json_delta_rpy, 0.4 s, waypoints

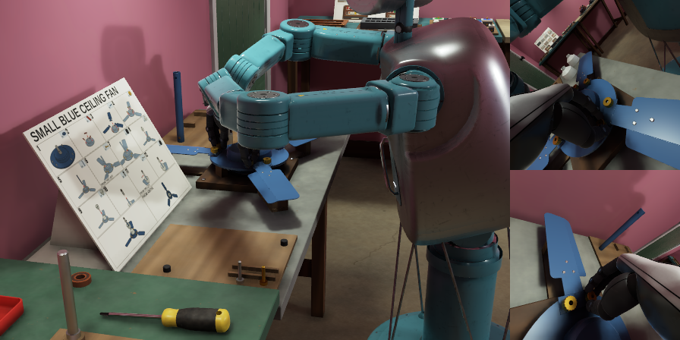R 608 -28 76, 0 0 -100, 63 -78 0, 9, tips 8 35 123, 24 56 124, 7 62 125. L 509 78 75, 0 -1 -100, 19 98 -1, 8, tips 22 -35 123, 24 -61 125, 5 -55 123. Base. Camera 146 1512 616, 22 -91 -36, -97 -23 -2

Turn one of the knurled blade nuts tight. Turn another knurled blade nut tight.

{"right": {"position": {"x": -1.3, "y": -2.2, "z": -0.1}, "rotation": {"roll": -0.1, "pitch": 0.3, "yaw": 8.6}, "grip": 0.14, "thumb": {"thumb_x": -0.3, "thumb_y": -2.9, "thumb_z": 0.0}, "index": {"index_x": 0.5, "index_y": 1.9, "index_z": -0.5}, "middle": {"middle_x": 0.2, "middle_y": 2.6, "middle_z": 0.2}}, "left": {"position": {"x": -2.8, "y": -1.4, "z": 0.3}, "rotation": {"roll": 0.2, "pitch": -0.3, "yaw": 8.4}, "grip": 0.13, "thumb": {"thumb_x": -0.3, "thumb_y": 2.4, "thumb_z": 0.1}, "index": {"index_x": 0.2, "index_y": -2.0, "index_z": 0.0}, "middle": {"middle_x": -0.4, "middle_y": -3.0, "middle_z": -0.1}}, "base": {"forward": 0.0, "left": -0.1, "turn_left": 0.0}}
